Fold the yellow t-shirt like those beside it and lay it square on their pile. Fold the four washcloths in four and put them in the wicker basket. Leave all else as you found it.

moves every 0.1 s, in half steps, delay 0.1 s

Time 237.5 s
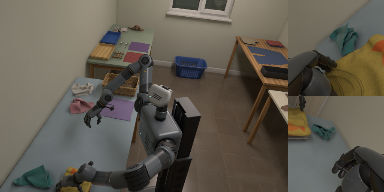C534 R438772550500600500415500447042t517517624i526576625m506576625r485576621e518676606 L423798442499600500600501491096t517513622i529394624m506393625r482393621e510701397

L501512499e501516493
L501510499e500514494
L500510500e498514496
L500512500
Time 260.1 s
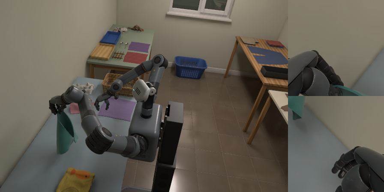C534 R446772594501600500401501488042t517517624i526576625m506576625r485576621e542676611 L395716513484598507590517461000t514464624i524451624m506448626r487452621e470674420

hold
hold
hold
hold
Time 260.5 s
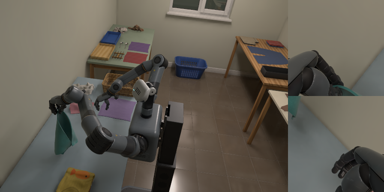C534 R446772594500600500401500488042t517517624i526576625m506576625r485576621e542676611 L395716513484598507590517461000t514464624i524451624m506448626r487452621e470674420

hold
hold
hold
hold
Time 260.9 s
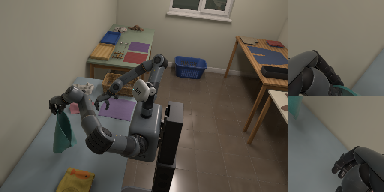C534 R446772594500600500401500488042t517517624i526576625m506576625r485576621e542676611 L395716513484598507590517461000t514464624i524451624m506448626r487452621e470674420

hold
hold
hold
hold
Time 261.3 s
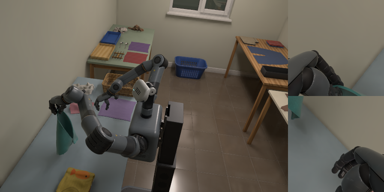C534 R446772594501600500401500488042t517517624i526576625m506576625r485576621e542676611 L395716513484598507590517461000t514464624i524451624m506448626r487452621e470674420

hold
R500492500e500494500 L500492500e500494500
R500480500e500480500 L500480500e500480500
R500464500e500466500 L500464500e500464500
